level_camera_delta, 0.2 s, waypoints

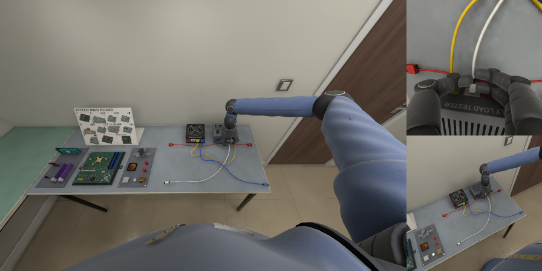R 196 862 627, 11 99 4, -99 11 0, 2, tips 0 -14 158, 15 8 159, -15 12 161. Base. Camera 1699, 0 77 64, 100 0 0

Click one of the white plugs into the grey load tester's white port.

R498498507500503497498t500509495i500495497m500490495 B500500500
